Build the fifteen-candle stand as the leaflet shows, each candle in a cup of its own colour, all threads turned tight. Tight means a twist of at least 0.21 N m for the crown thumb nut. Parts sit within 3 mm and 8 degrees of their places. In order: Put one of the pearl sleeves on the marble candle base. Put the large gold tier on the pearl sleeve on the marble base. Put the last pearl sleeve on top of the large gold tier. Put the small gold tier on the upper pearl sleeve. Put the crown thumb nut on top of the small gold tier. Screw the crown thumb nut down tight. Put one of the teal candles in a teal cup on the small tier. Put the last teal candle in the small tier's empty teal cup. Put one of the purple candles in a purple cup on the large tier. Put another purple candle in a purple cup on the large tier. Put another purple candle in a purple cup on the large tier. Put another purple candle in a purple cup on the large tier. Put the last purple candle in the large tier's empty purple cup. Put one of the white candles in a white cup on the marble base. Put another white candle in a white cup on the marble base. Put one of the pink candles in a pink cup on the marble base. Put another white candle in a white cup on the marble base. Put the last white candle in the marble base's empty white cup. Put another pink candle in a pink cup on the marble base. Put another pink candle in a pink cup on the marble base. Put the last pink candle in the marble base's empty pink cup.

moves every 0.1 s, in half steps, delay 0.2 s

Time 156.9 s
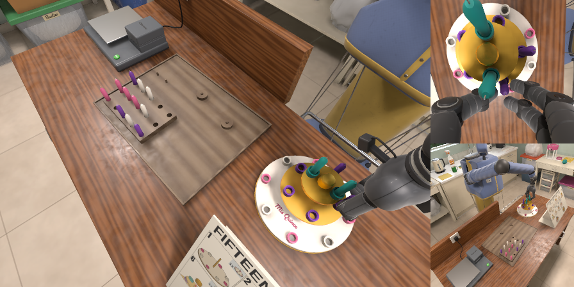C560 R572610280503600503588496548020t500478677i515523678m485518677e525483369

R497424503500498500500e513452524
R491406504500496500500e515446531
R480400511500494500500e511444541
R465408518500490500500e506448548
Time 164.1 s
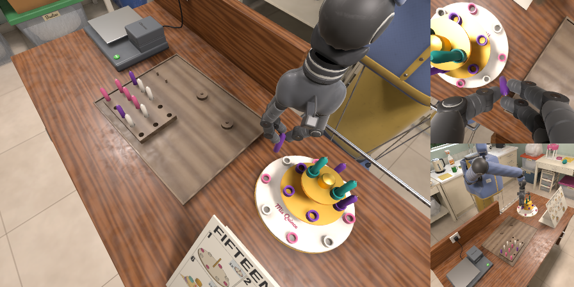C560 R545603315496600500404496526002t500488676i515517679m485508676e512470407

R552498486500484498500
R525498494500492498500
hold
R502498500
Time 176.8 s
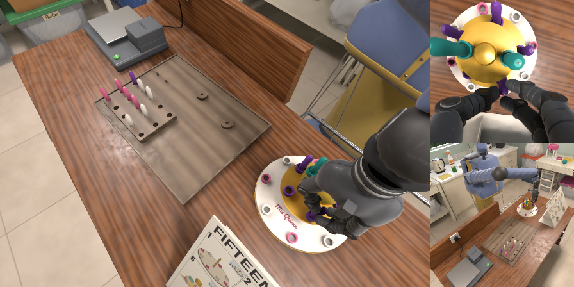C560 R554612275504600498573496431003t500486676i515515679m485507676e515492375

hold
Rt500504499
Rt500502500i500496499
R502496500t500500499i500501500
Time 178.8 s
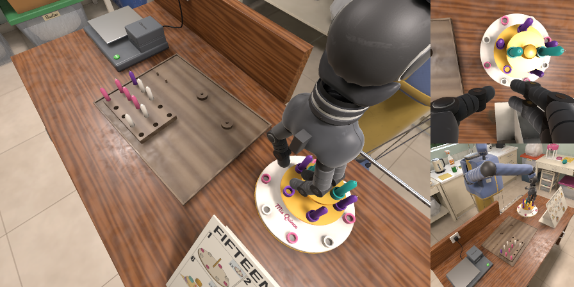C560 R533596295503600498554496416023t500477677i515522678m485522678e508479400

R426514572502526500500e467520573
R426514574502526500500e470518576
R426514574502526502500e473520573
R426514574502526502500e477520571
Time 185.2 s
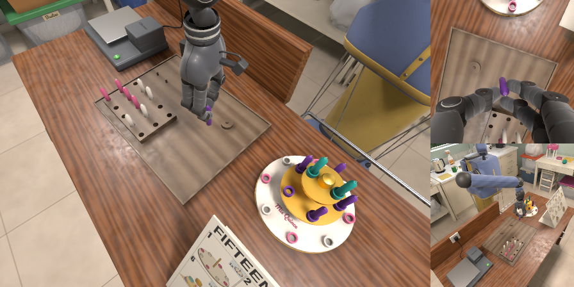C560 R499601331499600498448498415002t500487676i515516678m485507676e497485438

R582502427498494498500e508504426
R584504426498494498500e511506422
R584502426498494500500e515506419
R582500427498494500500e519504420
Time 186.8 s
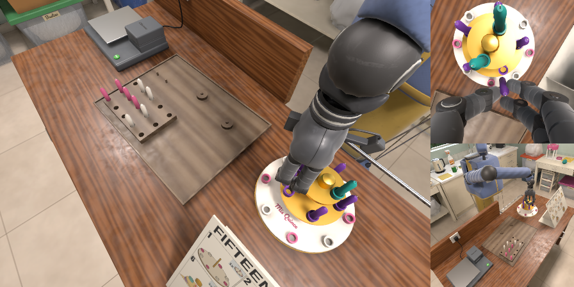C560 R540603294500600495456496410002t500487676i515516678m485507676e507485396

R511512494
R504512499
R502514502t500504499i500491497
R502514500
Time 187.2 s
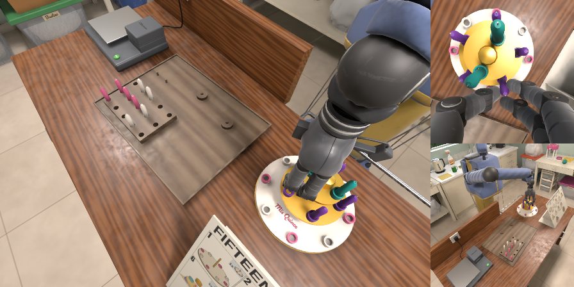C560 R543606292500600494456495410002t500487676i515516678m485507676e507488394

R502514500
R502516500e497510497
R502516500e497508497
R502508500
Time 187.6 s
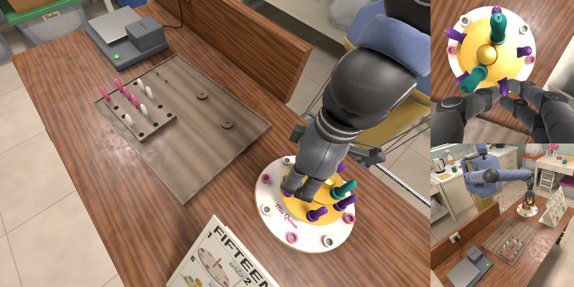C560 R543610292500600494456495410002t500486677i515515678m485507676e506490393

hold
hold
Rt500502499i500496499
R504496499t500501500i500499500
Rt500498500i500501500m500502500
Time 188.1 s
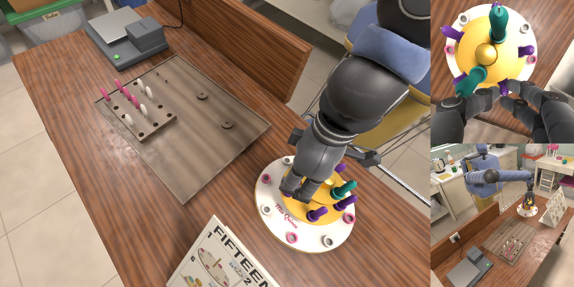C560 R543612292500600494456494410002t500486677i515515678m485507676e506490393

Rt500497500i500503500m500503500
R502498500t500496499i500504499m500505500
Rt500492500i500507500m500511501
R502492500i500504499m500511501
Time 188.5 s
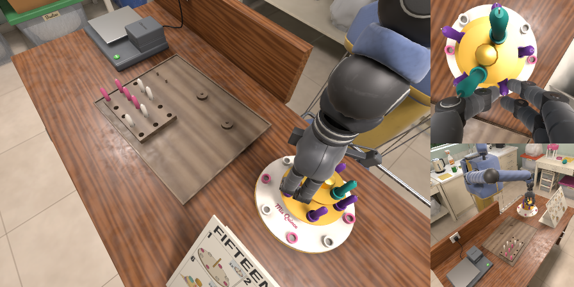C560 R543611292500600494456494410007t500484677i515518679m485509676e506490393

R502484500i500502500m500509501
R498468502500498500500
R491454506500496500500
R470444521500486502500
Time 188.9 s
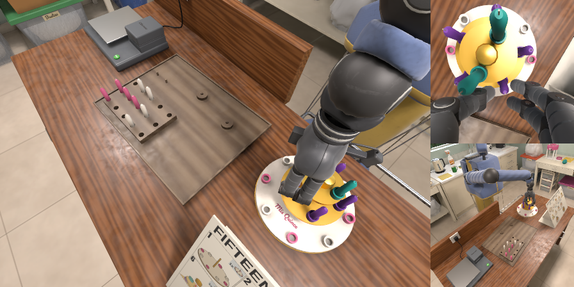C560 R543609292500600494457495410022t500477677i515522678m485520677e506488394

R449446536502476502500e498462554
R430460546502470502500e494466565
R421480550502466502500
R417494553502464502500
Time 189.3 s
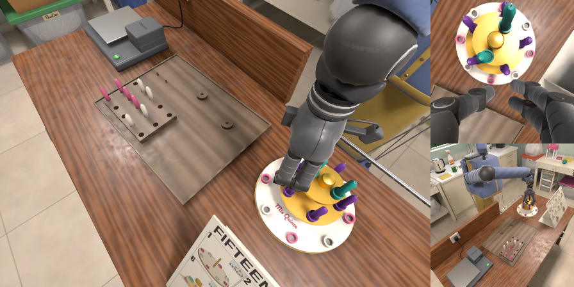C560 R534598298500600494469494405023t500476677i515522678m485521678e506481405

R419504553502464502500e484498559
R419510553503464503500e487498554
R421512552501464504500e486502550
R419514553500464502500e486506550
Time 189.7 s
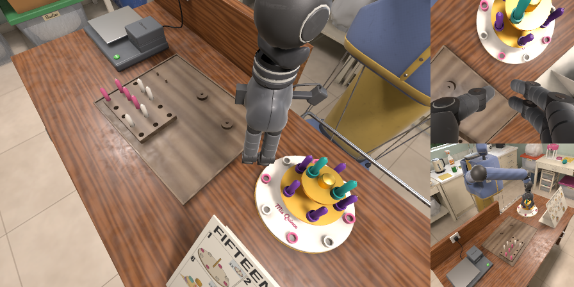C560 R516598310500600495495495400023t500476677i515522678m485521678e502480419

R418516555502466502500e488508546
R420518555502466502500e491508541
R421518552503464503500e492506539
R419516553501464504500e491508535
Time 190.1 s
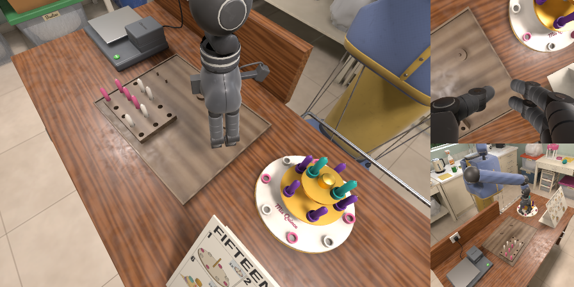C560 R498602322501600496522496402023t500476677i515522678m485521678e500480430

R419516553500464502500e493506532
R419516553500466502500e485524536
R419518553502466502500e478542538
R417518553503464503500e484532530
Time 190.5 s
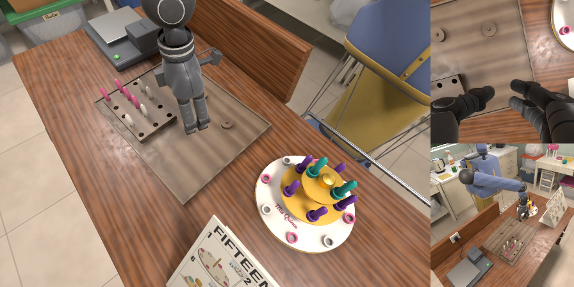C560 R479606334501600497548497412023t500476677i515522678m485521678e498482438

R419518551501464504500e484532528
R421518552502464502500e482540529
R420522555502464502500
R421526552502466502500
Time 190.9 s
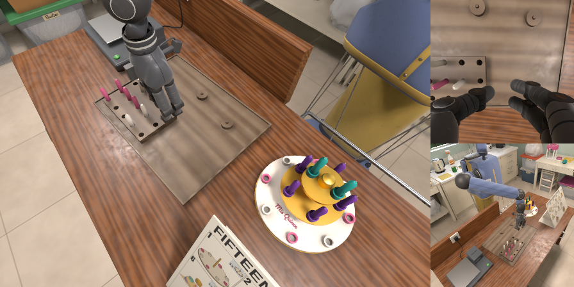C560 R461611345500600498569499428023t500476677i515522678m485521678e494490446

R428522547500468502500e485540516
R448522534501476504500e485542514
R468522523501486504500
R488510509500494502500
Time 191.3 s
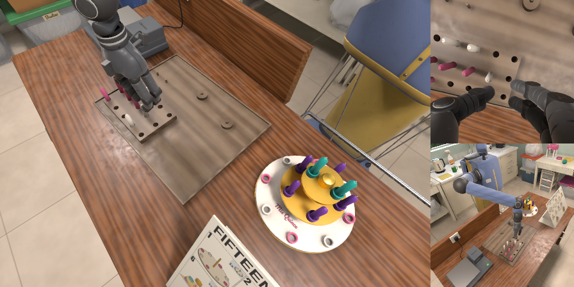C560 R445617356501600499585499447023t500476677i515522678m485521678e492496450

R500500500
hold
hold
R502520502
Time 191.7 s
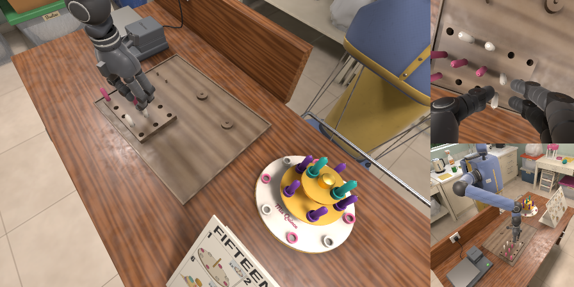C560 R441619358500600500587500451023t500476677i515522678m485521678e492497450

R504540501t500505500i500495500m500497501
R504546501t500506500i500494500m500496501
R504534499t500506499i500494499m500495500
R504518499t500506500i500494500m500494500
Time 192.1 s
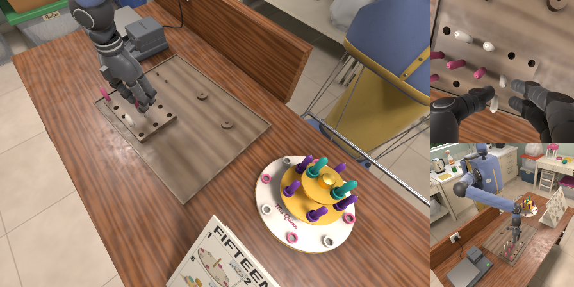C560 R442625359500600500587500451019t500479677i515520679m485520678e490501450

Rt500506500i500495500m500494500
R502496500t500502500i500499500m500494500
Rt500499499i500500499m500494499
Rm500494499
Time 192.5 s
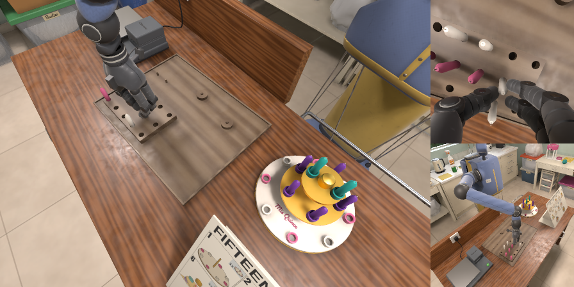C560 R442629359500600500587500451007t500485677i515516679m485514679e490503449

Rt500505499i500496499m500499499
Rt500508498i500494499m500498499
R504492499t500508498
R504478499i500493498
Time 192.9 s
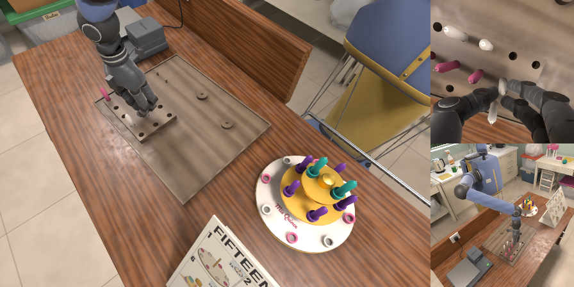C560 R442629359500600500587500451004t500485677i515516678m485509677e490503449

R502460500i500492497
R505444497e509472496
R514436491
R535436472500506500500
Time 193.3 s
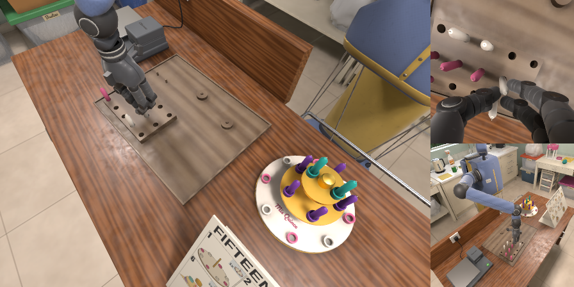C560 R442624359500600500587500451002t500487676i515516679m485508677e491499450

R555446451500510500500
R568468438502512500500
R575488432502514498500e500498453
R577500430500514498500e499504451
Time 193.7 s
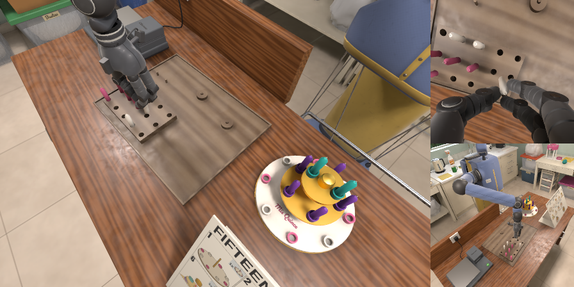C560 R450612351499600499585500447002t500487676i515516679m485507677e493494446

R579502429500514498500e500508453
R581504429500514498500e499514449
R579504431500512498500e499512449
R577504432498512498500e501514447
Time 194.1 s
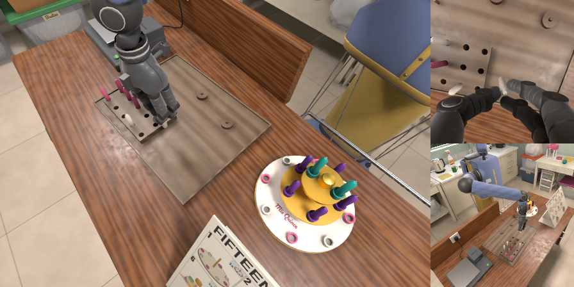C560 R466612336500600500578499438002t500487676i515516679m485507677e493494436

R579504429498514498500e502514444
R579504429500514498500e504516442
R579502429500514498500e505516439
R579506431500514498500e507516439
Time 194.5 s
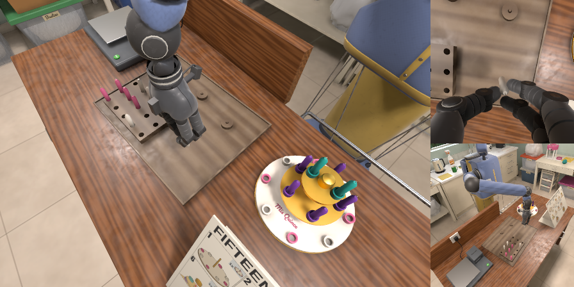C560 R483614320501600499572498430002t500487676i515516679m485507677e494496423

R577504432498514498500e509516439
R579504431498512498500e511516436
R579504431500512498500e514518431
R579504431500514498500e516520431
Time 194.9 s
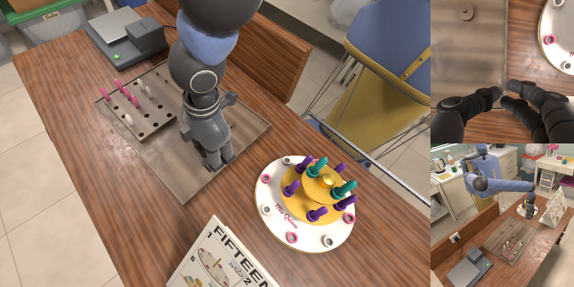C560 R499615305502600498564497423002t500487676i515516679m485507677e497498409

R577504430500514498500e519520430
R573504433500514498500e522518432
R572504437498512498500e521518436
R557502451498510500500
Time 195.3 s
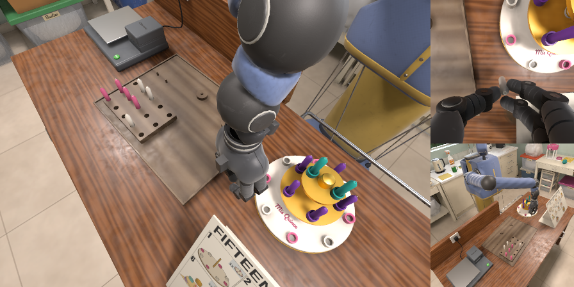C560 R516617290503600498556497417002t500487676i515516679m485507677e501501394

R538500467
R519500484500502498500
R507498494
hold
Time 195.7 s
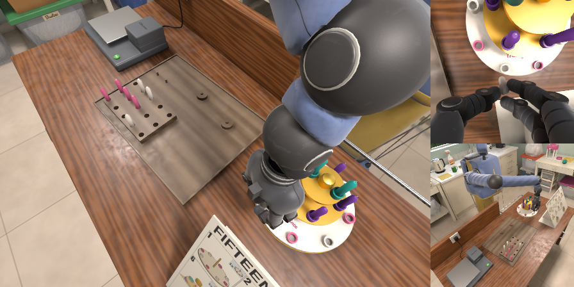C560 R526618280503600498551496414002t500487676i515516679m485507677e504502386

hold
R519504510498500500500t500504499i500491497
R531510520496500499500
R524512515496500499500
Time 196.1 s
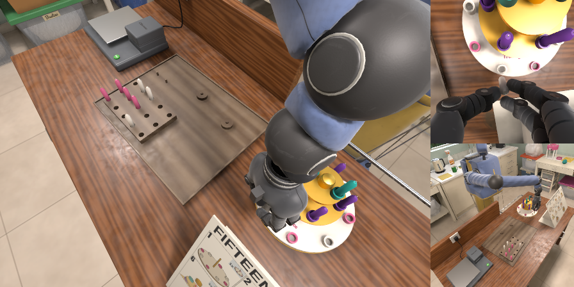C560 R527618280504600497550496414002t500487676i515516679m485507677e504503387

R511512504
R503514497
R502514498
R502514500
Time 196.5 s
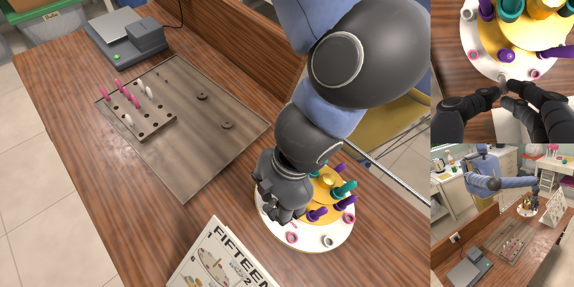C560 R530621283504600495550493414003t500486677i515516679m485507677e502506389

R504514501
R504516501
R502516500e499510496
hold
